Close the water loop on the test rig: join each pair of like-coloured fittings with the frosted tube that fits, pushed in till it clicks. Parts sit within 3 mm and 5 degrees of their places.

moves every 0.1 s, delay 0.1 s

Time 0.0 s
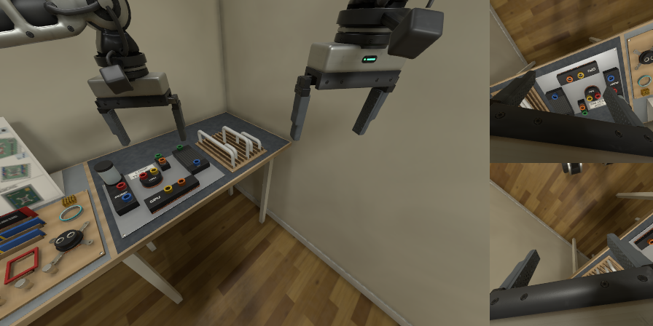C540 R537537313500600500401500484110e602495284 L451549327500600500401500484110e401505275 E491540

hold
E490503
E465510
E435518
E415524
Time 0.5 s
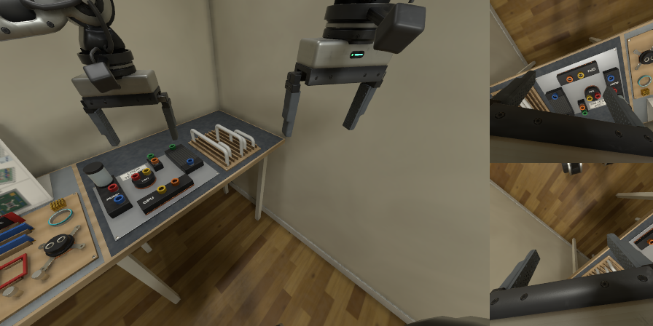C542 R527537317500600500404500473110e595494295 L440549321500600500404500473110e396504264 E485542

E416524
E440517
hold
hold
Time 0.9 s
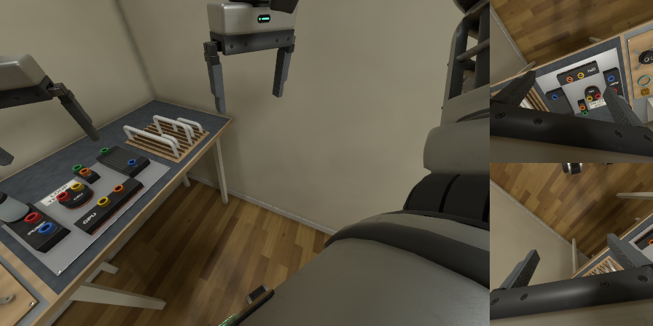C547 R501535321500600500415500448110e572493320 L416547301500600500415500447110e390503235 E469547

hold
hold
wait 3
B505500500
B516500501
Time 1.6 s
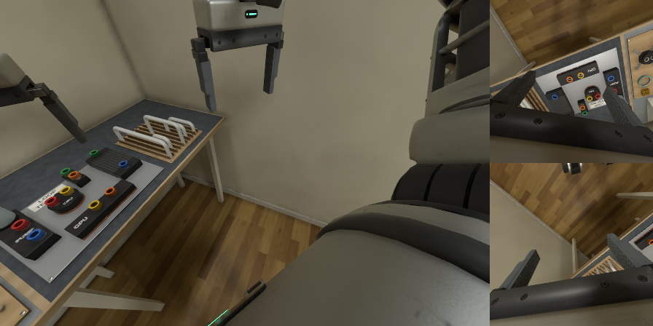C547 R499535321500600500416500445110e570493322 L415547299500600500416500445110e390503232 E467547

B529500502
B542500504
B552500504
B559500505
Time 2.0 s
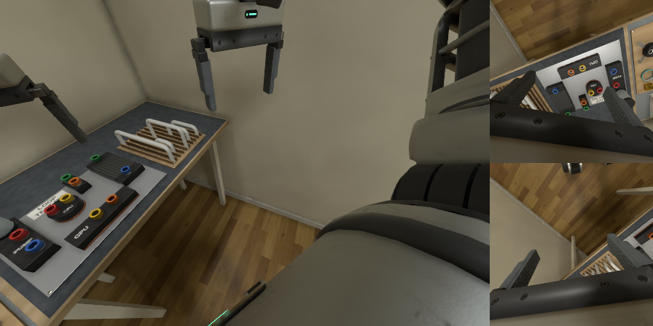C547 R499535322500600500416500445110e570493322 L414547299500600501416500445110e390503232 E467547

B563500505
B564501505
B563501505
B558500504
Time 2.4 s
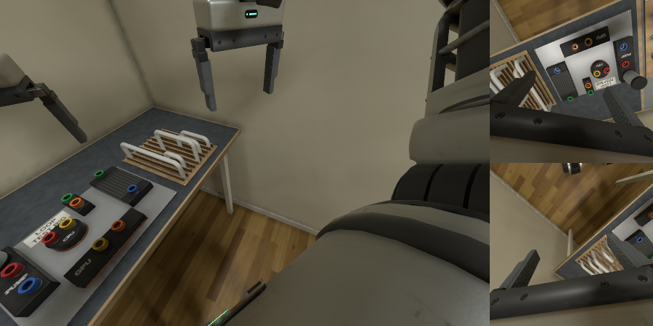C547 R499535321500600500416500445110e570493321 L415547299500600500416500445110e390503232 E467547

B551500504
B541500503
B530500502
B516500501
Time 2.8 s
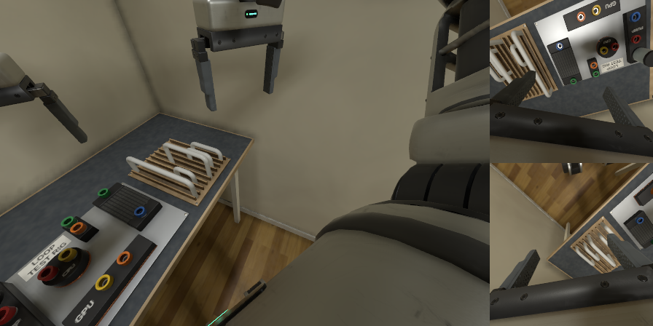C547 R499535321500600500416500445110e570493321 L415547299500600500416500445110e390503231 E467547

B505500503
B499500510
B499500522
B500500535
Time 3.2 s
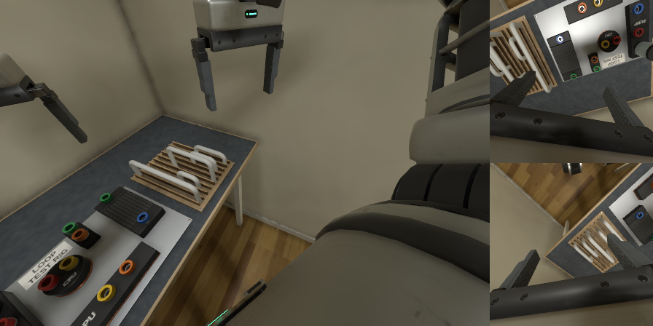C547 R499535321500600500416500445110e568493322 L415547299500600500416500445110e390503231 E467547

L498501500 B501500546
R499500500 L499500499 B500500556
B500500564
R499500499 B500500571
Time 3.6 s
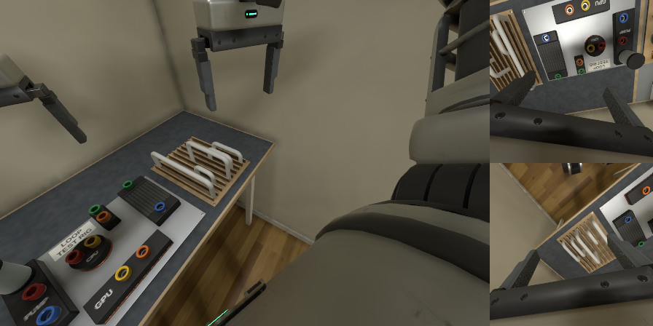C547 R499535321500600500416500445110e570493322 L414547299500600500416500445110e390503232 E467547

R499500500 B501500576
R499500500 L499500499 B500500578
B500500578
B500500576
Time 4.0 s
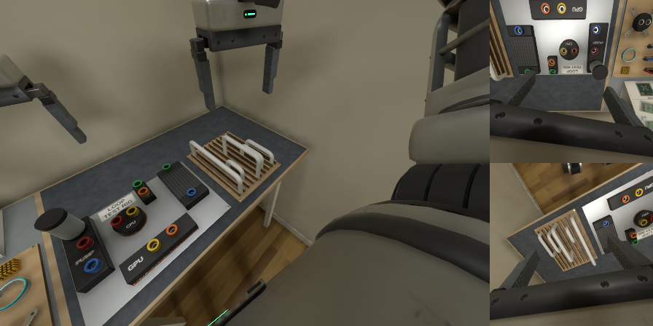C547 R498535321500600500416500445110e570493322 L414547299500600500416500445110e390503231 E467547

B500500573
B500500567
B500500560
L501500501 B500500551
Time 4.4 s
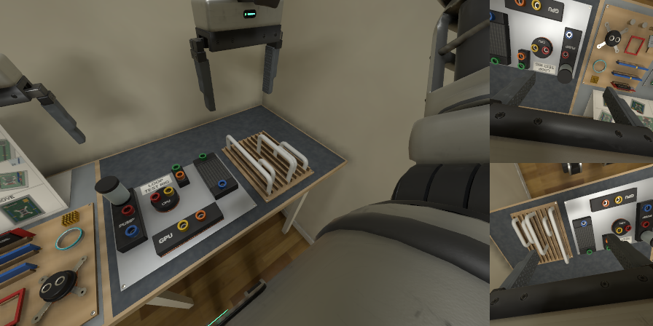C547 R498535321500600500416500445110e567493323 L414547299500600501416500445110e390503229 E467547

R501500500 B500500540
B500500528
B500500515
R502500500 L501500501
